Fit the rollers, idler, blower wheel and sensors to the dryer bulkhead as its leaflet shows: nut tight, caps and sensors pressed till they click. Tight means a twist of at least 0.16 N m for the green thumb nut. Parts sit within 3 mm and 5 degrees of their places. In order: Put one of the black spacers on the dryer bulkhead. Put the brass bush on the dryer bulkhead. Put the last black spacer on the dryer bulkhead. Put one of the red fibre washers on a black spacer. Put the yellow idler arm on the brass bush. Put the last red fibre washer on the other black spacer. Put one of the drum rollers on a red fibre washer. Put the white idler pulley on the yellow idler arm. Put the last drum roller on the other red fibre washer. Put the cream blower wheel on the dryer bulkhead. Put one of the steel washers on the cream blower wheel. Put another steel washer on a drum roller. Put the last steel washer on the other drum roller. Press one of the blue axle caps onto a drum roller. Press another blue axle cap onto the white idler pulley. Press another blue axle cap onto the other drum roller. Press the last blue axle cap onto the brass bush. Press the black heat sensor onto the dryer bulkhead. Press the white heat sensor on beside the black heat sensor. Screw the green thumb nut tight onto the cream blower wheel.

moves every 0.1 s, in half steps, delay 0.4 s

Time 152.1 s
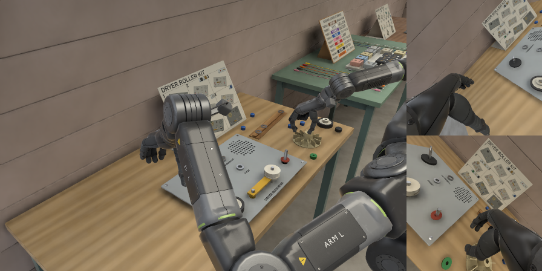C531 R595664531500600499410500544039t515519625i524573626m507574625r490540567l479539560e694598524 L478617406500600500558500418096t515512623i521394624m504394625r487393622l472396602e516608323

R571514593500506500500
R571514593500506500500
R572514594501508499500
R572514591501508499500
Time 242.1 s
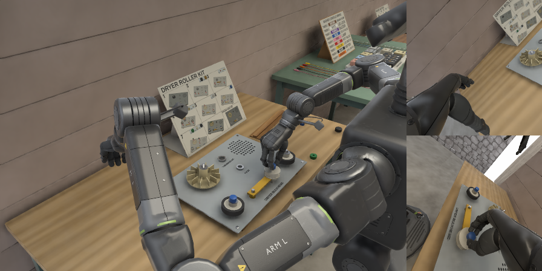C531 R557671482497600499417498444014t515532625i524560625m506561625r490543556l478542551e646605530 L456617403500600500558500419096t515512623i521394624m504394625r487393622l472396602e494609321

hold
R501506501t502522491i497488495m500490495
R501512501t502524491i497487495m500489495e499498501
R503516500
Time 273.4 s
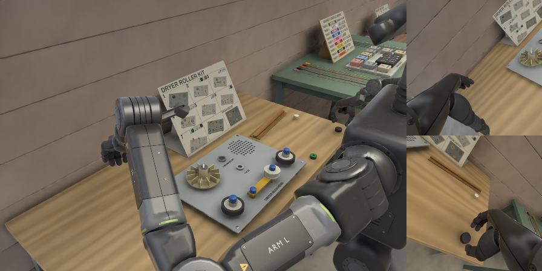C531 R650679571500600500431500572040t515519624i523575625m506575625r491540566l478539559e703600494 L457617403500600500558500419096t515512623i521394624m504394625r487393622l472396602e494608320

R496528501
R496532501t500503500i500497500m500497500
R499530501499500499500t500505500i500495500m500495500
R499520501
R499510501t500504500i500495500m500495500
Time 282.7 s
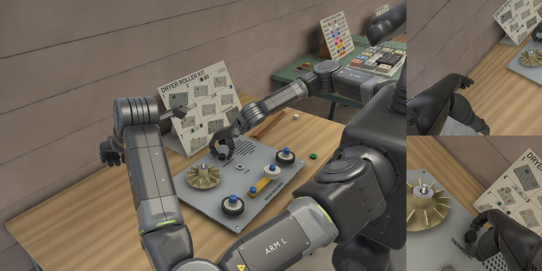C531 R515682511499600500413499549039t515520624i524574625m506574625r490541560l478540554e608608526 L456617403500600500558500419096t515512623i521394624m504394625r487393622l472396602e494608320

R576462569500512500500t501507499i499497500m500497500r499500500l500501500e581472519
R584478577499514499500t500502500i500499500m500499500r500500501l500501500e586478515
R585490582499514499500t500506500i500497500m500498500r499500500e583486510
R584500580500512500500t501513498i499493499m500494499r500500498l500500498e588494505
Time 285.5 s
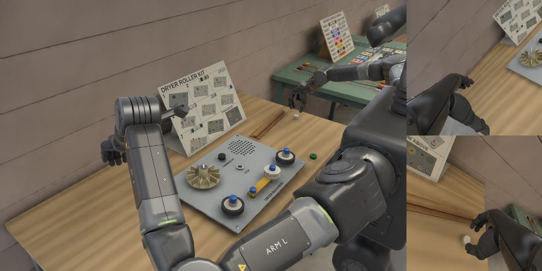C531 R608677602500600499446501584035t515522625i524572626m506572625r490540566l478539560e667602525 L457617403500600500558500419096t515512623i521394624m504394625r487393622l472396602e494609321

hold
hold
hold
R497498497
hold
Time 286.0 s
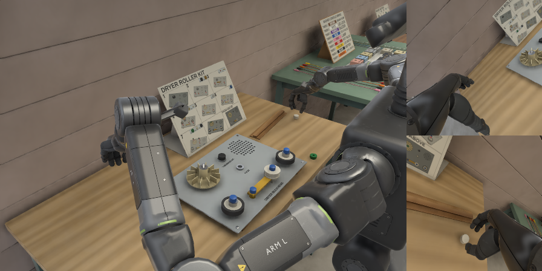C531 R609679603500600500446500584035t515522625i524572626m506572625r490540566l478539560e666603525 L456617403500600500558500419096t515512623i521394624m504394625r487393622l472396602e494609321

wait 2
R500506497
R500516497
R502528496
R500532497t500504500i500495500m500497500
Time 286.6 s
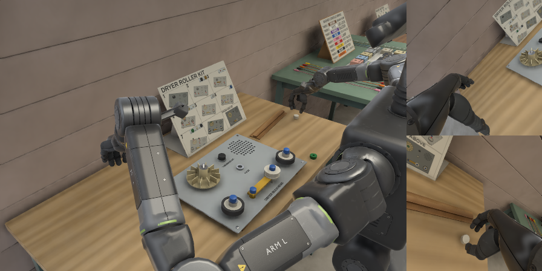C531 R609679603500600500446500584035t515522625i524572626m506572625r490540566l478539560e666603525 L456617403500600500558500419096t515512623i521394624m504394625r487393622l472396602e494609321

R502530496503500500500t500506500i500493500m500495500
R500520497t500506500i500493500m500495500
R500510497t500505500i500493500m500495500
Rt500505500i500493500m500495500
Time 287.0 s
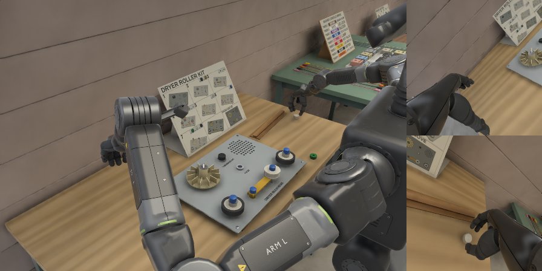C531 R609683603500600499446500584034t515522625i524572626m506572625r490540566l478539560e665603525 L456617403500600500558500419096t515512623i521394624m504394625r487393622l472396602e494609321

Rt500504500i500493500m500495500
Rt500499500i500498499m500495500
Rt500503499i500496499m500499500
Rt501511497i499494498m500498498r500500499l501500499
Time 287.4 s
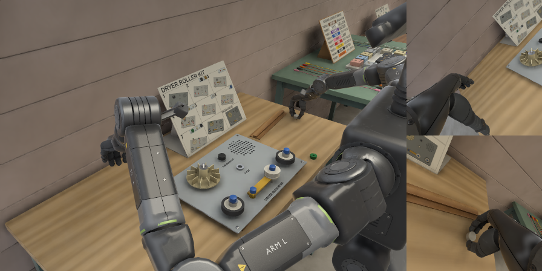C531 R609687602500600501446499584020t515529625i524563626m506565625r490540566l478539560e664605525 L456617403500600500558500419096t515512623i521394624m504394625r487393622l472396602e494609321

Rt502518495i498491497m500496497r500500497l501500497
Rt502520494i498490497m499493497
Ri498489496r500500497l501500497
R497492494r500500497l501500498
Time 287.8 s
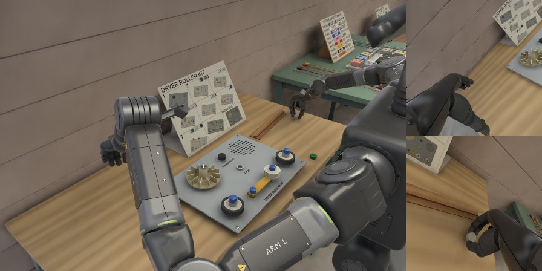C531 R609687602500600501446499584018t515528625i524560626m506562626r490540566l478539560e664605526 L456617403500600500558500419096t515512623i521394624m504394625r487393622l472396602e494609321

R492480488m500492497l500500498
R477468470500498500500t502515496i498491497m500494498r500500497l500500498
R458464444499494501500t502513496i498492497m500495498l500500498
R440468419499490501500r500501497l500501498
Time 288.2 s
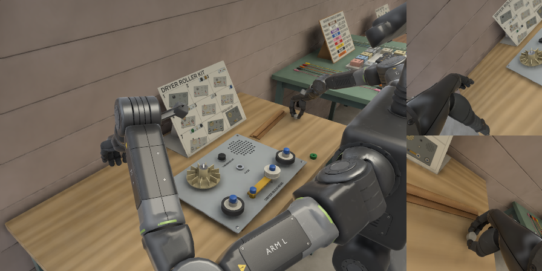C531 R609687602500600501446499584015t515531624i524560626m506562625r490540563l479539557e664605526 L456617403500600500558500419096t515512623i521394624m504394625r487393622l472396602e494609321

R432476407500488500500t503515496i498491497r500501497l500501498
R427484402500486500500t503517495i498490497m500494497l500501498e506490497
R427488402500486500500t503518494m500493497r500501498l500501498
R427490402499484501500i498489496
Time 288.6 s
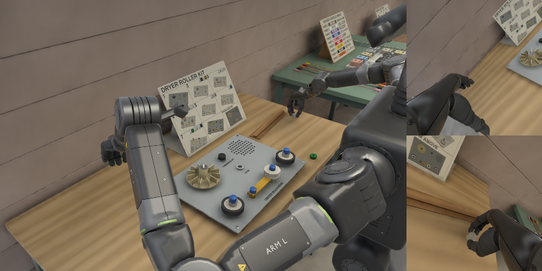C531 R603682595500600500444499583015t514530624i524560626m506562625r490540560l479540554e667603524 L456617403500600500558500419096t515512623i521394624m504394625r487393622l472396602e494609321

R427494399497484500500r500501499l500501499
R427492402497486500500r500502499
R425490400499486501500
R427492402500486500500e463498516
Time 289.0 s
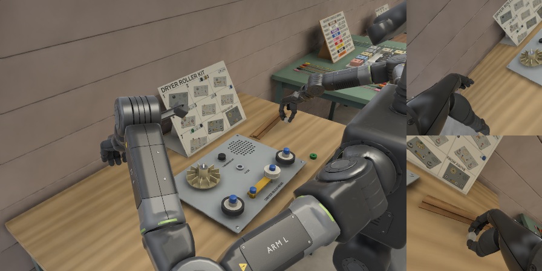C531 R589679577499600501437499578015t515531624i524560626m506562625r490541557l478541551e670601523 L456617403500600500558500419096t515512623i521394624m504394625r487393622l472396602e494608320

R427492402500484500500e456498517
R427490402500484500500t502516495i498490497m500494498e449500518
R428492400497486500500t502514496i498491497m500495498e444506517
R428492400497486500500t502513496i498492497e434502518
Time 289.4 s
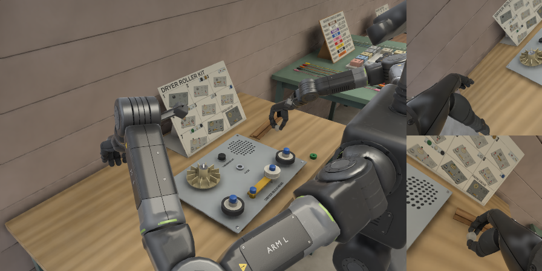C531 R575678557499600500430499571015t515531624i524560626m506562625r490543556l478542551e666602525 L456617403500600500558500419096t515512623i521394624m504394625r487393622l472396602e494608320

R427492402499486501500i498491497
R427492402500484500500m500495498
R425490400500484500500
R427492402499486501500
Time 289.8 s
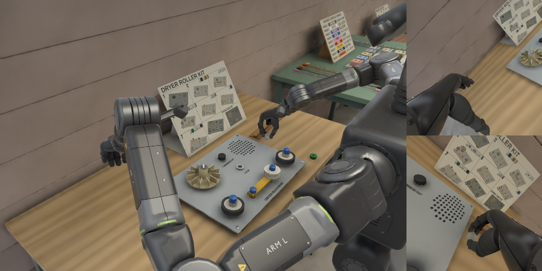C531 R563676540499600500424500565015t515531624i524560626m506562625r490543556l478542551e657602528 L456617403500600500558500419096t515512623i521394624m504394625r487393622l472396602e494609320

R428496403499486501500e404508500
R432498407499488501500e401506494
R440502416500490500500
R455508435500494500500
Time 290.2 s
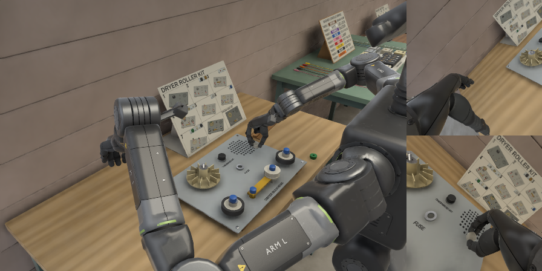C531 R548675521499600499418500557015t515530624i524560626m506562625r490543556l478542551e642603531 L456617403500600500558500419096t515512623i521394624m504394625r487393622l472396602e494609321

R472512458
R485510478
hold
R501500499
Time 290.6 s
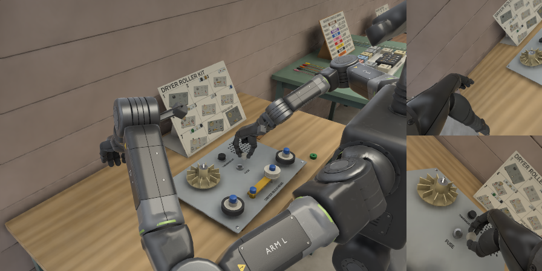C531 R534675501499600499413500549015t515530624i524560626m506562625r490543556l478542551e624605530 L456617403500600500558500419096t515512623i521394624m504394625r487393622l472396602e494608320

hold
hold
hold
hold
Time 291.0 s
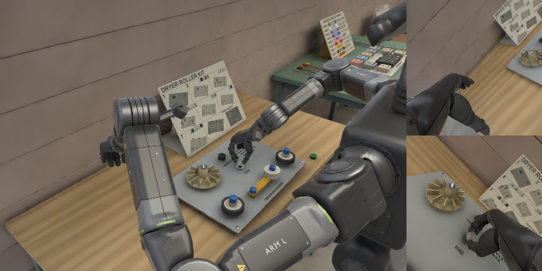C531 R530677497499600499413500549015t515530624i524560626m506562625r490543556l478542551e617608529 L456617403500600500558500419096t515512623i521394624m504394625r487393622l472396602e494608320

R504498502
R506498503
hold
hold
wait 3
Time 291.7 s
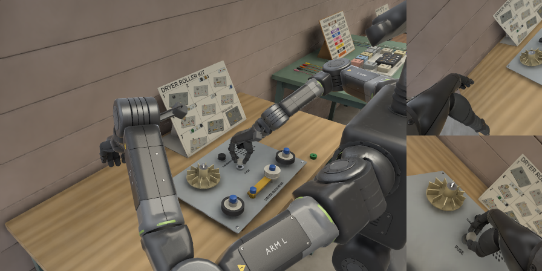C531 R531677497499600499413500549015t515530624i524560626m506562625r490543556l478542551e617608529 L456617403500600500558500419096t515512623i521394624m504394625r487393622l472396602e494608320

hold
R503500500
R501502499
R501506499501500501500
R501506499
R503508500
R503508500
R503508500
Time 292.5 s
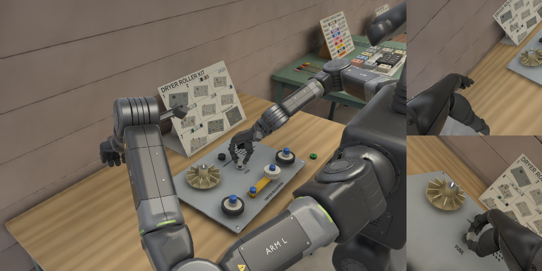C531 R531677497499600499413500549015t515530624i524560626m506562625r490543556l478542551e617608529 L456617403500600500558500419096t515512623i521394624m504394625r487393622l472396602e494608320

R503508500
R503506500
R503504500
hold
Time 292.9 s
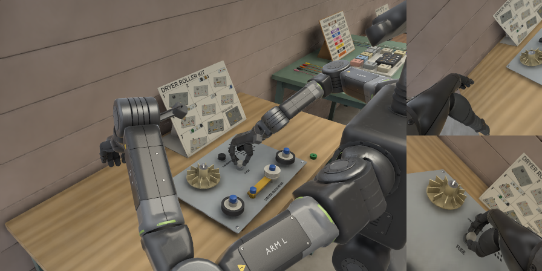C531 R531679497499600499413499549015t515530624i524560626m506562625r490543556l478542551e617609528 L456617403500600500558500419096t515512623i521394624m504394625r487393622l472396602e494608320

hold
hold
R503506500t503518494i498489496m500493497
R503514500t503519494i497488496
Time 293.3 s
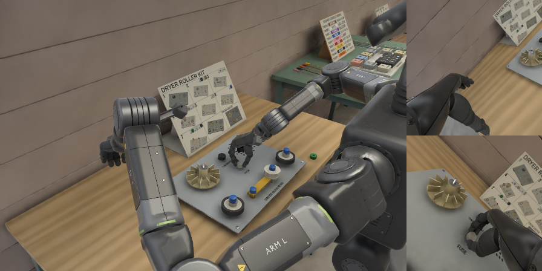C531 R531681497499600499413499549015t515530624i524560626m506562625r490543556l478542551e617610528 L456617403500600500558500419096t515512623i521394624m504394625r487393622l472396602e494608320

R503520500
R504524502t504522493i497488496m500492497e496508498
R504528502t504524492i498486495m500491497
R504528502t503527490m499490496
hold
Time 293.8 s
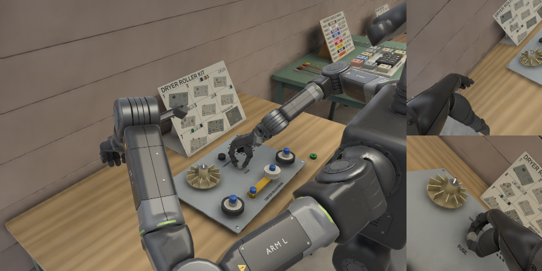C531 R531681497498600499413499549015t515530624i524559626m506561624r490543556l478542551e617611528 L456617403500600500558500419096t515512623i521394624m504394625r487393622l472396602e494608320

hold
R503514503
R503504503t503520494i498490497m500492498
R503498503t501507498i499496499m500497499
R503498503t500499500i499500500m500500499
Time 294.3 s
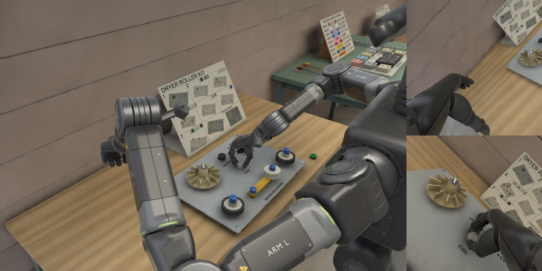C531 R531682497497600500413498549014t514531624i524558625m505561624r490543556l478542551e616611528 L457617402500600500558500419096t515512623i521394624m504394625r487393622l472396602e494609321

R501498501t500499500i500501500m500501500
Rt500499500i500502500m500502500
Rt500499500i500502500m500502500
R504498502t500495500i500507499m500506500r500499501l500499501
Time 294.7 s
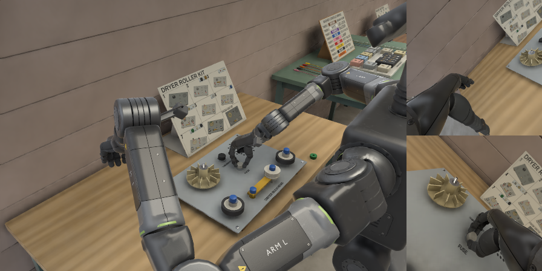C531 R531681497499600499413499549015t514530624i525559626m505561625r490543556l478542551e617610528 L456617403500600500558500419096t515512623i521394624m504394625r487393622l472396602e494609321

Rt500493500i500510500m501507501r500499502
R503498500t501495500i500508500r500498506l501498505
Rt501499500r500499504l501499503
R503490500t501498500i499504500m500504500r500497504l501499506
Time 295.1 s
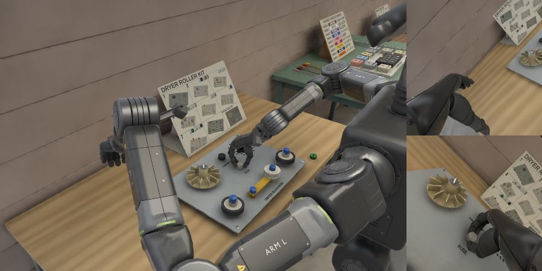C531 R531681497499600499413499549020t514527624i524562626m505564624r490543556l478542551e616610528 L456617403500600500558500419096t515512623i521394624m504394625r487393622l472396602e494609321

R503476500r500498503
R510454505500498500500m500503500r500499503l500499504
R521432508500496500500r500500502l500500502e529456511
R546426514500494500500r500500502e558448514
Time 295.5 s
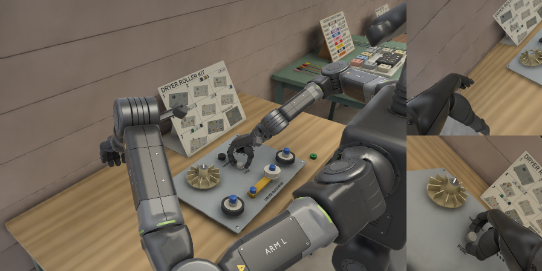C531 R531681497499600499413499549033t515522624i524570626m506570625r490541560l478540555e617610528 L456617403500600500558500419096t515512623i521394624m504394625r487393622l472396602e494609321

R574432523500494500500r500500502
R597452530499494499500r500501501
R607468534500492500500r500501501
R609482534500492500500
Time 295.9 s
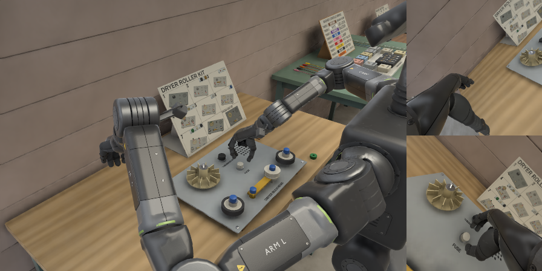C531 R532674498499600499412499548038t515520624i523574626m506574625r490539564l478539559e619606529 L456617403500600500558500419096t515512623i521394624m504394625r487393622l472396602e494609321

R612492534499492499500
R611498536499492499500
R612500537500492497500
R611500536501492499500
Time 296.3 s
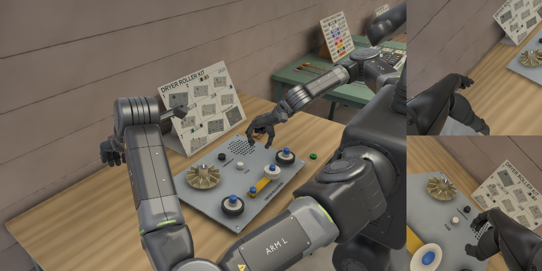C531 R551663504498600500410499543038t515520624i523574626m506574625r490540566l478539559e639600531 L456617403500600500558500419096t515512623i521394624m504394625r487393622l472396602e494608320

R609500534500492500500
R609506534500494500500
R609514534499494499500e607504407
R605528533500492497500e589506411
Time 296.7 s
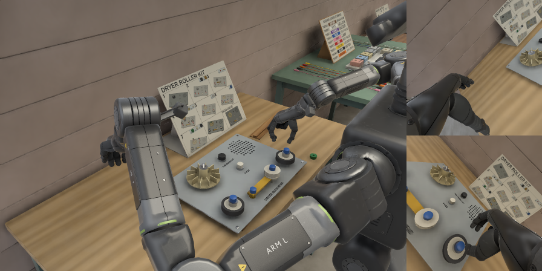C531 R572663511499600499408500539038t515520624i523574626m506574625r490540566l478539559e667599525 L456617403500600500558500419096t515512623i521394624m504394625r487393622l472396602e494608320

R595544531500492500500e570504423
R574558526500492500500e541498450
R549568517
R524564511
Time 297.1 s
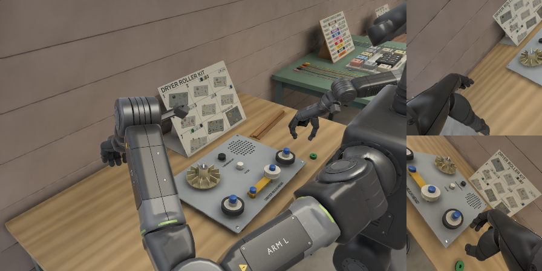C531 R594665518499600499406500534038t515520624i523574626m506574625r490540566l478539559e691600509 L457617403500600500558500419096t515512623i521394624m504394625r487393622l472396602e494608320

R507550504501498499500
R500530503
R499514499
hold
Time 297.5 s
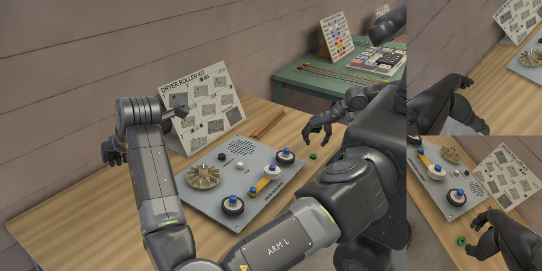C531 R607676522499600499405499530038t515520624i523574626m506574625r490540566l478539559e701600498 L457617403500600500558500419096t515512623i521394624m504394625r487393622l472396602e494609320

hold
hold
hold
hold
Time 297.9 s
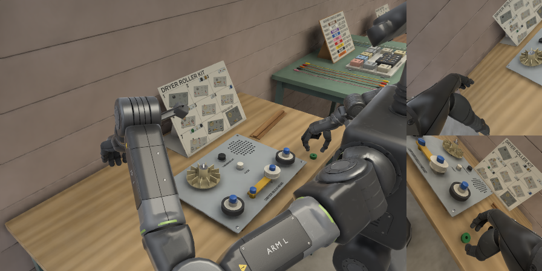C531 R607682522500600500405500530038t515520624i523574626m506574625r490540566l478539559e699600500 L457617403500600500558500419096t515512623i521394624m504394625r487393622l472396602e494609320

R497500503
R496500501
R496500501
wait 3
R500508500
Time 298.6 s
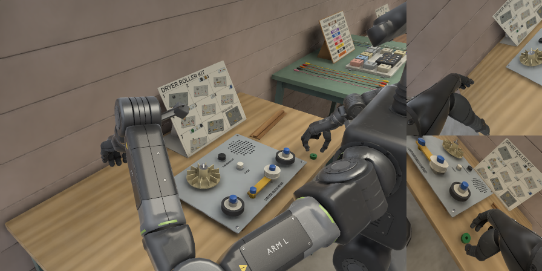C531 R607682522500600500405500530038t515520624i523574626m506574625r490540566l478539559e699600500 L457617403500600500558500419096t515512623i521394624m504394625r487393622l472396602e494609320

R500516500
R501528499
R500532500t500503500i500496499m500498500
R500530500t500505500i500493499m500495500
R501522501i500494500
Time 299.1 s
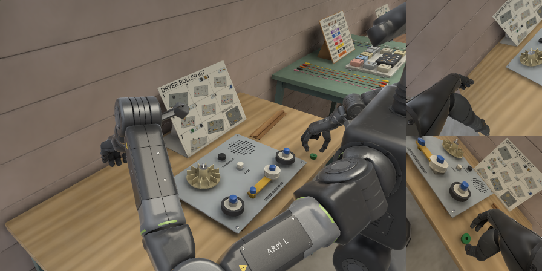C531 R607682522500600500405500530038t515520624i523574626m506574625r490540566l478539559e698600501 L457617403500600500558500419096t515512623i521394624m504394625r487393622l472396602e494609320

R501512501t500504500i500496500m500495500
R500504500t500504500i500496500m500495500
Rt500504500i500495500m500495500
R500498500499500499500t500504500m500495500
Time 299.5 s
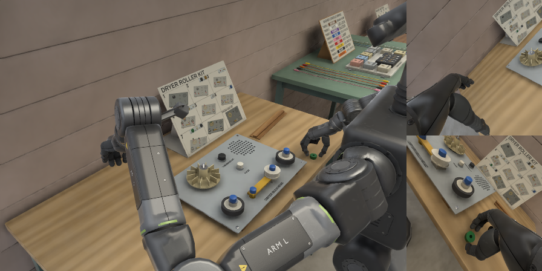C531 R607688522500600500405500530033t515523624i523570625m506572625r490540566l478539559e696600503 L457617403500600500558500419096t515512623i521394624m504394625r487393622l472396602e494609320

Rt500499500i500501500m500495500
Rt500501500i500499500m501500500
Rt500508498i500495499m500498499r500500499
Rt501515496i499493498m500496498r500500497l501500497
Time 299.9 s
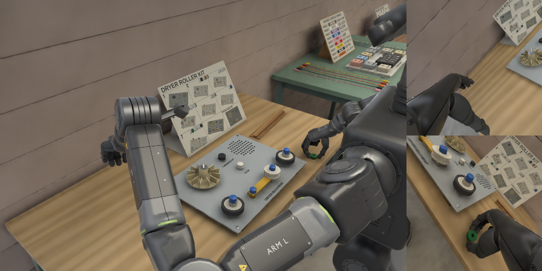C531 R607690522500600500405500530023t515527624i524565625m506565625r490540566l478539559e696600504 L457617403500600500558500419096t515512623i521394624m504394625r487393622l472396602e494609320

Rt501512497
R497492500t501513497i499493498m500494498r500500497
R497476500r500500497l500500498
R499452499l500500498
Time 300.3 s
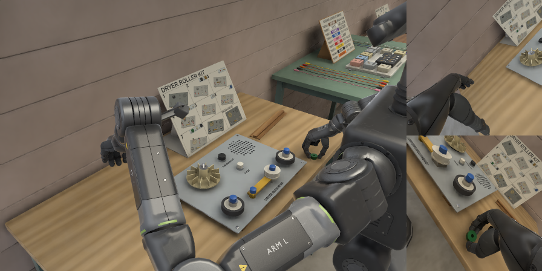C531 R607689522500600499405500530023t515526625i524565626m506564626r490540566l478539559e696600504 L457617403500600500558500419096t515512623i521394624m504394625r487393622l472396602e494609320

R500424500500498500500m500494497r500500497l500500498e528498465
R487408495500496500500r500500497l501501498
R464404488500492500500t502514496l500501498
R437418477500492500500t502516496i498492498m499494498r500501498l500501498
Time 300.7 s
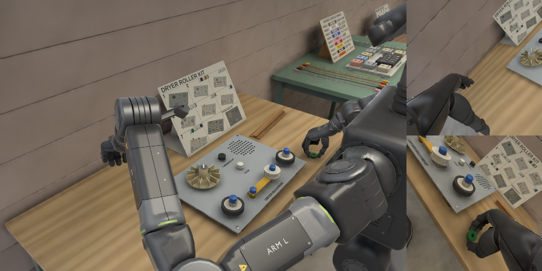C531 R607688522500600499405500530020t515528624i524564625m506563625r490540562l479540556e696600503 L457617403500600500558500419096t515512623i521394624m504394625r487393622l472396602e494609320

R413440469500492500500t502517495i498491497m499493497l500500498
R396460466500492500500r499501499l500501498
R388474463500492500500r499501499
R389486461500492500500
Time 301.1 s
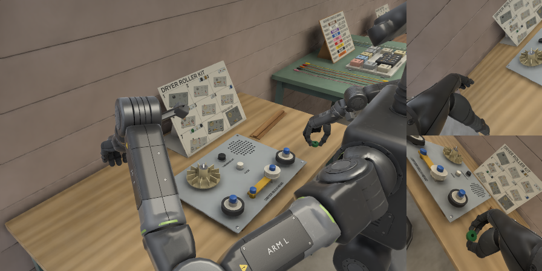C531 R605672521500600500404500527020t515528624i524563625m507563625r491540559l479540553e700600499 L457617403500600500558500419096t515512623i521394624m504394625r487393622l472396602e494608320

R391492460500492500500
R389494459500492500500r500501499e372490571
R389494459500492500500
R389494461503492500500
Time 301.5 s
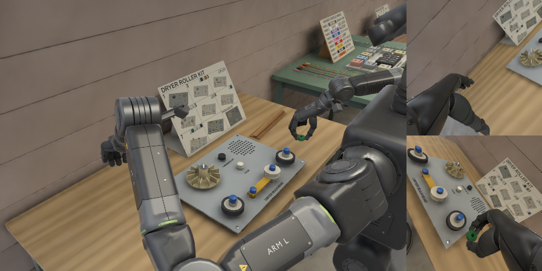C531 R586663514500600500402500522019t515528624i524563625m506563625r490541557l478541551e687600512 L457617403500600500558500419096t515512623i521394624m504394625r487393622l472396602e494608320

R391496460501492501500
R391496460501492501500
R392494459500492500500
R391494460500492500500e373496502
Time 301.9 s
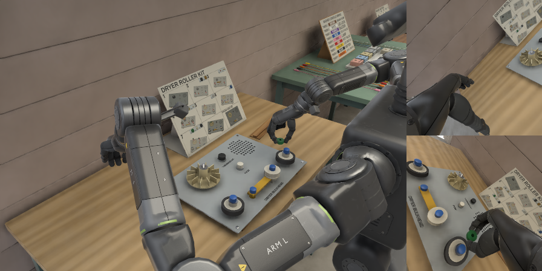C531 R565662506501600500401501517019t515528624i524564625m506563625r490542556l478542551e663598526 L456617403500600500558500419096t515512623i521394624m504394625r487393622l472396602e494608320

R392494459500492503500e380496492
R394494460500492503500e382496482
R392494459500492503500
R394496460501494501500
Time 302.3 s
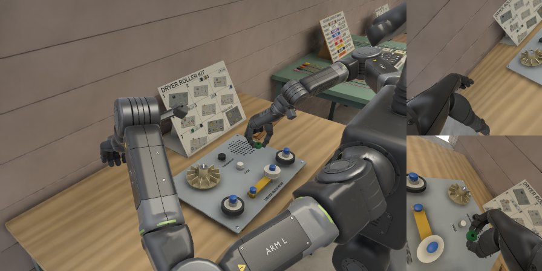C531 R544661498501600501401501511019t515528624i524564625m506563625r490542556l478542551e637598531 L456617403500600500558500419096t515512623i521394624m504394625r487393622l472396602e494609320

R394498460501494501500
R402502463501494501500
R415504468500494503500e422504461
R436508475
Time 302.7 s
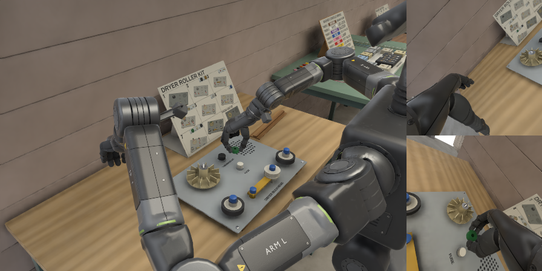C531 R522661490501600500400501506019t515528624i524564625m506563625r490542556l478542551e614597528 L456617403500600500558500419096t515512623i521394624m504394625r487393622l472396602e494609320

R459512486
R479512492500500500500
R493506498
hold
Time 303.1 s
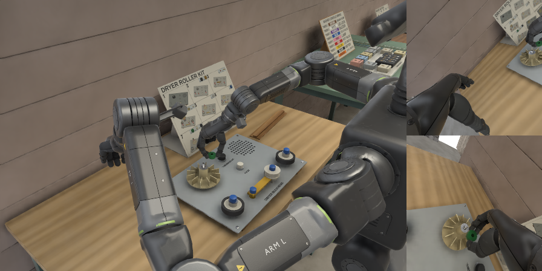C531 R502661483501600501400501502019t515528624i524564625m506563625r490542556l478542551e595599521 L456617403500600500558500419096t515512623i521394624m504394625r487393622l472396602e494608320

hold
hold
hold
hold
